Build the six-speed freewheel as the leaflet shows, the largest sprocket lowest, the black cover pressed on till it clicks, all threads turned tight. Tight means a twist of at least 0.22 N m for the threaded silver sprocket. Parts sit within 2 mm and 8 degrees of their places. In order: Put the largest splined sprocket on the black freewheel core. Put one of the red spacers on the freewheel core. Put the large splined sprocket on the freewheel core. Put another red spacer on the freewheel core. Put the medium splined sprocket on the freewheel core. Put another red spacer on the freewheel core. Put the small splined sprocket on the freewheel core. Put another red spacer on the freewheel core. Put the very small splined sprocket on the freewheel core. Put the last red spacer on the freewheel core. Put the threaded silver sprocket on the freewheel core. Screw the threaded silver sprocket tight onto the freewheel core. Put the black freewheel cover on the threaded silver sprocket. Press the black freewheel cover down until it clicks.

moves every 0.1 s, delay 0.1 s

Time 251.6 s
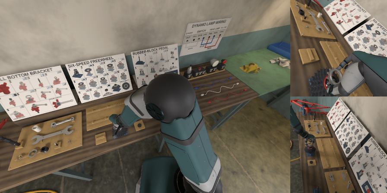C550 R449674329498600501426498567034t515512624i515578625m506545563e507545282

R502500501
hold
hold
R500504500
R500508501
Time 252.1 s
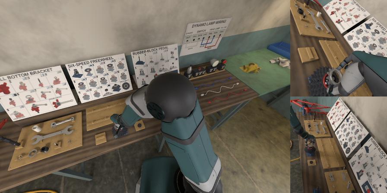C550 R450674329498600502426498567034t515512624i515578625m506545563e507545282

R500508501501499500500
R500506500
R501505499
R500504500
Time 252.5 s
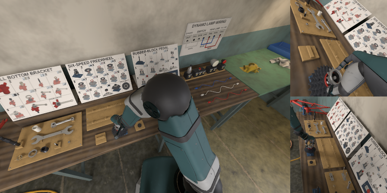C550 R450677329498600502426497567034t515512624i515578625m506545563e505547284

R500502500
R500501500t500510500i501490499
R500501500
R500502500
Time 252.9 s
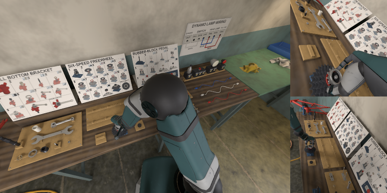C550 R450678329498600502426497567035t515511624i515578625m506545563e504548285

hold
R500502500
hold
hold
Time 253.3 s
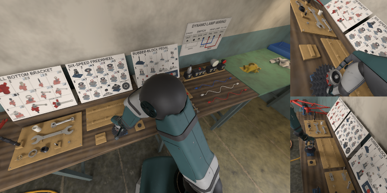C550 R450679329498600502426497567036t515510625i515578626m506545563e504548285

Rt500508499i500493499
Rt500503500i500498500
Rt500499500i500501500
Rt500497500i500503500
Rt500497500i500504500
hold
Rt500499500i500504500m500500502
Rt500502500m500499506
hold
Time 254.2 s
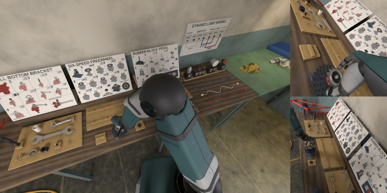C550 R450679329498600502426497567041t515507625i515582625m506545563e504548285

Rm500500506
Rm500500506
R500500501
R497500503499501499500t500501500
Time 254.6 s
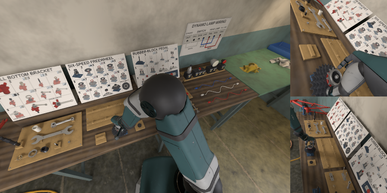C550 R450679329498600502426497567040t515509625i515584625m506544571e504548285

R494500504
R488499500499499500500t501503500
R482499495500497500500
R478499496500496500500t502509500
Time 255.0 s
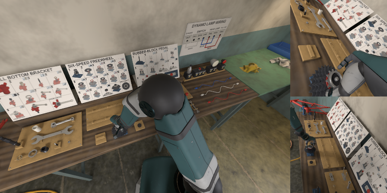C550 R448679330499600501426499567045t514503624i515584625m506544573e503549285

R479499499501496500500t501511500
R495499492t499513500
R514499482500499501500t497513500
R525500476t497509500
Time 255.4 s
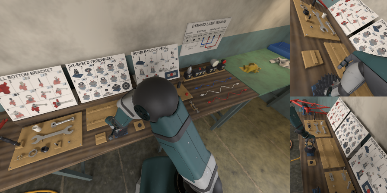C550 R443679327499600501422499563041t518508624i515584625m506544573e501550284

R525500477t498500500
R513500494500501500500t499496500
R503500512500502500500t500495500m500500501
R503501520500504499500t500496500
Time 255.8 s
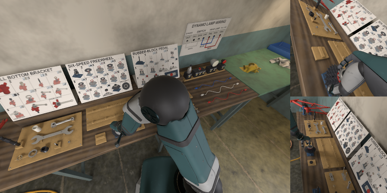C550 R451679321498600501423498564037t515513624i516585626m506544573e504547282

R509500521499505499500i498498500
R516500518500506500500i498496500
R521500514500506500500i498494500
R523501507500505500500i499492500
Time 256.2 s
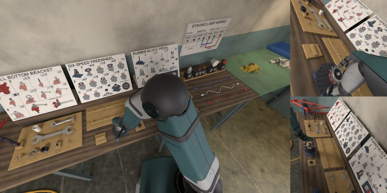C550 R453679327499600501427498568042t515510624i515590625m506544574e506547284

R521500503500504500500i499490500
R505500510i500489500
R486500519i501491500
R475501525i501497500
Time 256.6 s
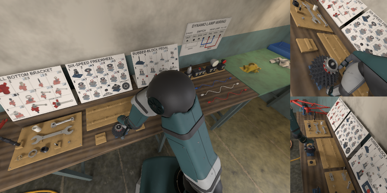C550 R459679331498600501431498572039t515509624i514582625m506544574e507547286

R476500522i501503500
R487500506500498500500i501505500
R496499489500497500500
R496499480500496500500t506505500
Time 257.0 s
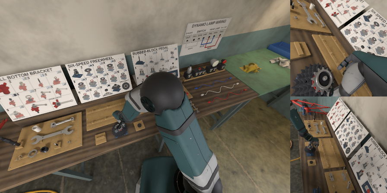C550 R451680338499600501430499571042t510506624i515582625m506544574e504550289

R492499480500496501500t509506501
R486499484500496501500t510508501
R482499489500496501500t510510501
R478499495500496500500t508513500
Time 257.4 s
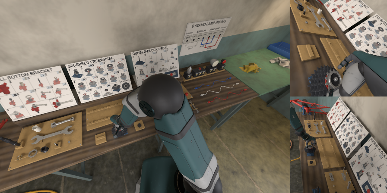C550 R447679329499600501425499566046t515502624i515584625m506544574e502549285

R480499498500497500500t504514500
R496500491500498501500t501513500
R515500481t498510500
R526500475500499500500t497505500
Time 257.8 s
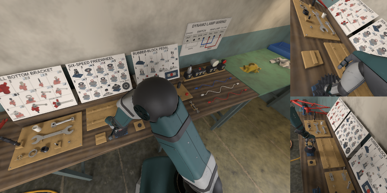C550 R442679327499600501423499563035t522513624i515584625m506544574e501550284

R525500478t494496500
R513500495500501500500t495493500
R503500512500503500500t496493500
R503501520500504500500
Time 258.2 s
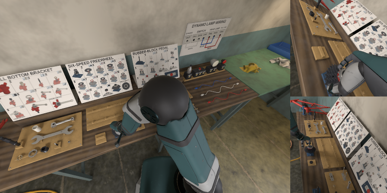C550 R451679321499600501423498563037t516512624i516586625m506544574e504547282

R509500521500505500500i498498500
R516500518499506500500i498496500
R520500514499506500500i498494500
R523500507500505500500i499491500
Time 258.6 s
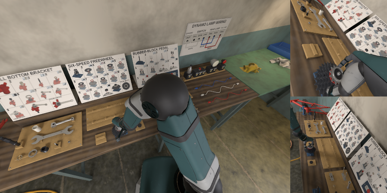C550 R453679327499600501427498568042t515510624i515590625m506544574e505547285

R522500503500504500500i500490501
R505501510i501490501
R486500519i501491501
R475500525i501497500
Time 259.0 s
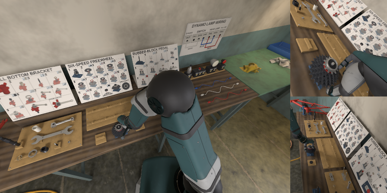C550 R458679332499600501431498572038t515510624i514581626m506544574e506548287

R476500522500499500500i500503500
R487500505500498500500
R496499489500497500500i500504499
R496499481500496500500t506505501
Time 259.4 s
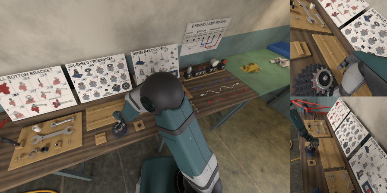C550 R451680338499600501430499571042t510506624i515582626m506544574e504550289

R492500480500496501500t509505501i500501500
R486499483500496501500t510507501
R482499489500496501500t510510501
R478499495500496501500t507512500
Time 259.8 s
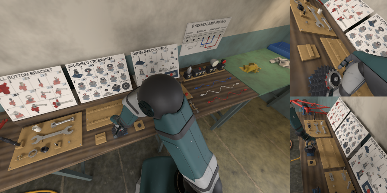C550 R448680330499600501425499567046t513503624i515584625m506544574e502549286

R480499498500497500500t504513500
R496500491500498500500t501513500
R515500482t498511500
R525500475t496504500
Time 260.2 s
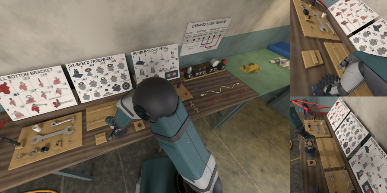C550 R442680327499600500423499563037t522512624i515584626m506544574e501550284

R525499478t495496500
R514500494t495494500
R503501512500502500500t497494500
R503501520500504500500i500498500
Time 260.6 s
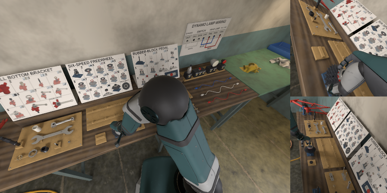C550 R451679320499600501422498563037t517513624i515586626m506544574e504547282

R509500522499506500500i499498500
R516500518499506500500i499496500
R521500514500506500500i499494500
R523500507500505500500i499491500
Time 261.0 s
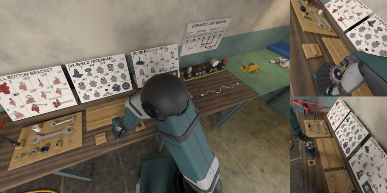C550 R453680327499600501427499568042t515510624i516590625m506544574e505547285

R521500504500504500500i499490500
R505501510i500489500
R486500519i501491500
R475500524i501497500
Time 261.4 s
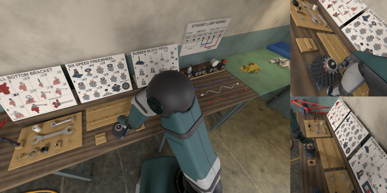C550 R459680331498600501431498572039t515509624i514582625m506544574e507547286

R476500522500499500500i501503500
R487500506500498500500i500505500
R496499489500497500500t502505500
R496499480500496500500t505506500
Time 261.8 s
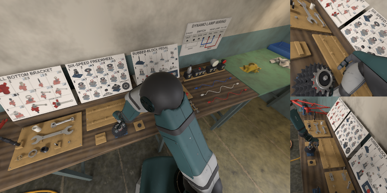C550 R451680338499600501430499571043t511505624i515582625m506544574e504550289

R494500480500496501500t508507501
R498500485t510508501
R503499491t509510501
R504499495500500500500t507509500
